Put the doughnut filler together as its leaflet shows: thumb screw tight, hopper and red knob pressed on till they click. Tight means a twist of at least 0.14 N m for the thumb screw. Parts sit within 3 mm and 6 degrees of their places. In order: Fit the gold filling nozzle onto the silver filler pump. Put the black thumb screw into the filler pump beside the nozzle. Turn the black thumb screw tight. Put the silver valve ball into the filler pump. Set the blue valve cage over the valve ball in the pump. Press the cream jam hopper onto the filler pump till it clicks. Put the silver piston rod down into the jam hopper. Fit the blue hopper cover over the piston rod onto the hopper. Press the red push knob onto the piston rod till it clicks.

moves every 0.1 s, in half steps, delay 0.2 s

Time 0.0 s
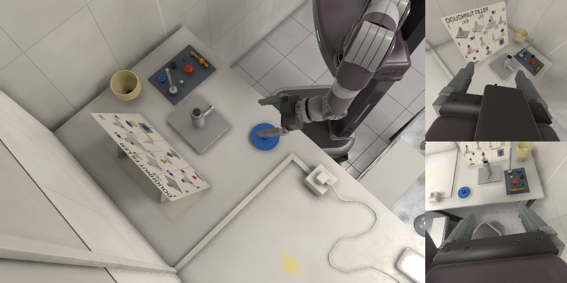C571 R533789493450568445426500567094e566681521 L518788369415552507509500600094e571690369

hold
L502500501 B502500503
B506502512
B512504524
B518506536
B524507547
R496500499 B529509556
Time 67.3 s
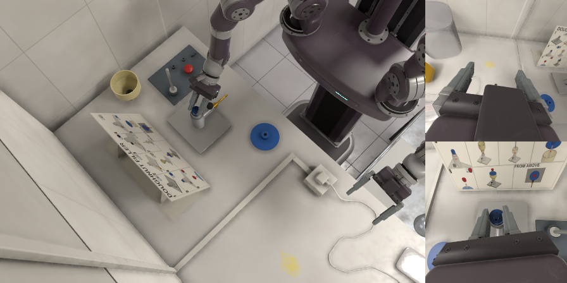C571 R462840396460571442418500557029e501732433 L587788298431552449441500581094e626690336

R500498503500500500517
hold
hold
hold
hold
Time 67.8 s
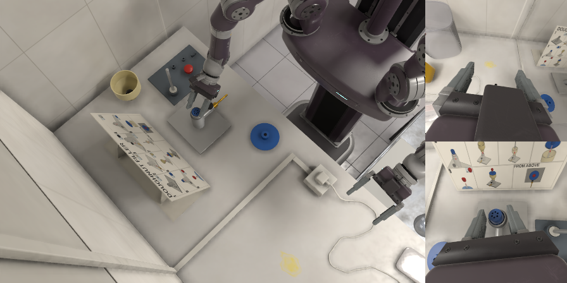C571 R462839396460571442418500557046e501732434 L587788298431552449441500581094e626690336

hold
R498502496512498492497
R498504493522498484460
R498502493518500489460
R498500499507500495490
R498500499501500498490
R500500500500500500490
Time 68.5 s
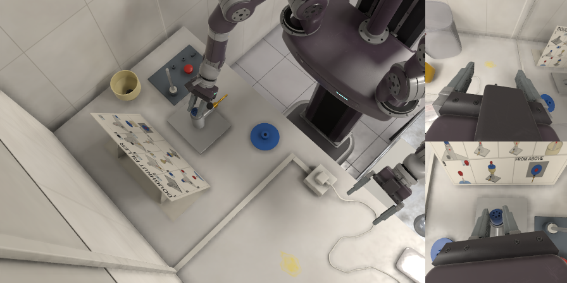C571 R462840395466579450418500557029e501728430 L587788298431552449441500581094e626690336

hold
hold
R500486500492500506500
R499472502484500510500
R493466518482498511500
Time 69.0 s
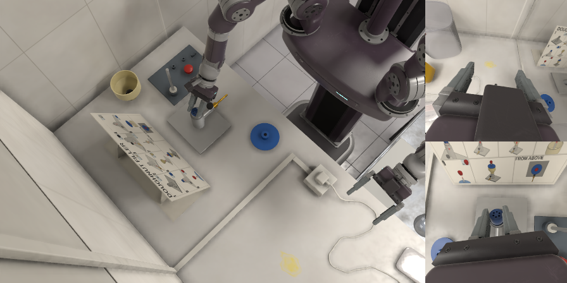C571 R462840395466579450417500556029e501728430 L587788298431552449441500581094e626690336

R487470539484496510500
R482482564484496510500
R477502578482494511500
R480538572482494511500
R485572553484496510500
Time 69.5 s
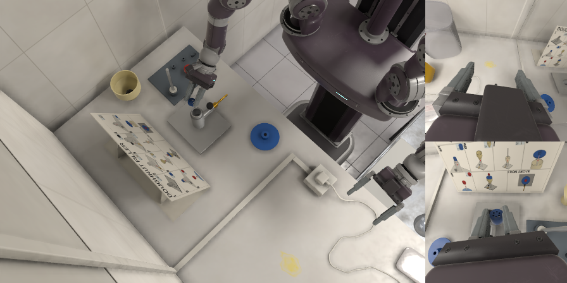C571 R458833405460567438416500554029e500727440 L587788298431552450441500581094e626690335

R492592530488498508500
R499598513
R503590503500500503500
R502574501
R502552501
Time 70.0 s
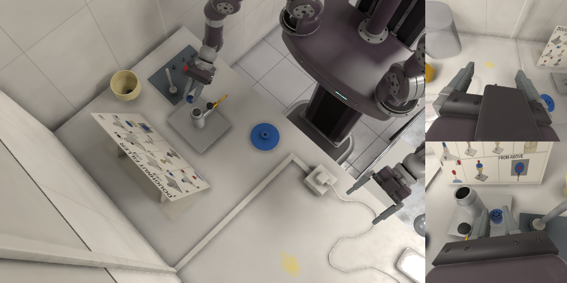C571 R455854415459557429414501550029e495752454 L587788299431552449441500581094e626690336

R502536501
R502518501500502500500
hold
hold
R501502498501500498511
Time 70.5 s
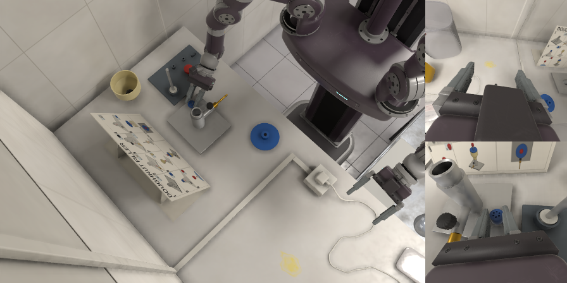C571 R456865415458556429414500551029e496765454 L587788299431552449441500581094e626690336

hold
hold
hold
R500498500503500500500
R502498501515500492500
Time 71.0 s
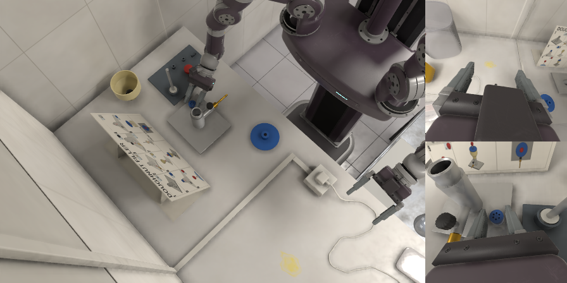C571 R456865415458557429414500551040e496766454 L587788299431552449441500581094e626690336

R502500501525500487500
R502500501518500489500
hold
hold
hold
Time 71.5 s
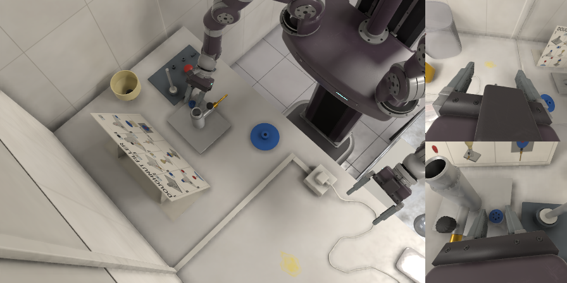C571 R456866415462568437414500551040e494760451 L587788298431552449441500581094e626690336

R501498498502500501460
R501498498503500500500
R501498498
hold
hold
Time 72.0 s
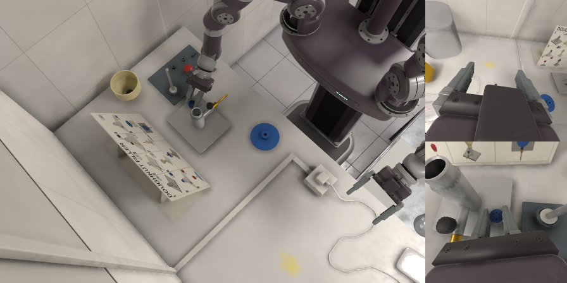C571 R456866415463568437414500551029e494759450 L587788299431552449441500581094e626690336

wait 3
R500476500
R500452500
R503430500
R504414498
R502400494
